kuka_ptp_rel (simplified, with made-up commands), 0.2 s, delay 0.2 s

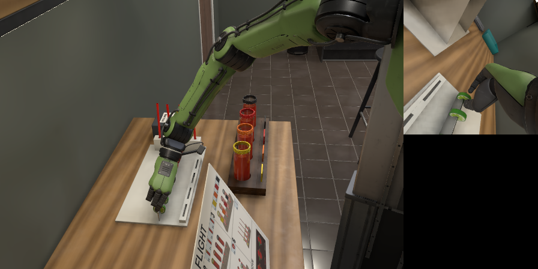R joints -46 55 58 32 25, 160 -595 903, 18 -30 -94, 92 40 5, 9, tips 15 29 125, 16 64 125, 6 44 75, -10 40 66. Torso joints 933. Base. Camera 739 -48 1644, -70 -46 -55, -52 85 -6

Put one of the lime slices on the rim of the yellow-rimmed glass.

PTP_REL {A1 -0.05, A2 0.02, A3 0.05, A4 -0.02, A5 0.02}
GRIP(2.3)
SET_thumb({thumb_x -0.3, thumb_y 6.0, thumb_z -0.1})
SET_index({index_x 0.1, index_y -3.3, index_z 0.0})
